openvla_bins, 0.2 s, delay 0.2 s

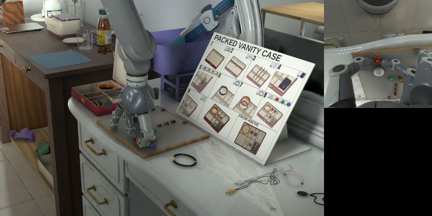R -72 93 1300, -2 92 40, -46 -36 81, 17, tips 0 -23 158, 30 109 169, 0 18 160, -30 109 169. Camera 613, 2 -92 -39

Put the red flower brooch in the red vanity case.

128 122 126 128 128 128 4 128 128 128 128 127 128 128 128 128 128 127 128
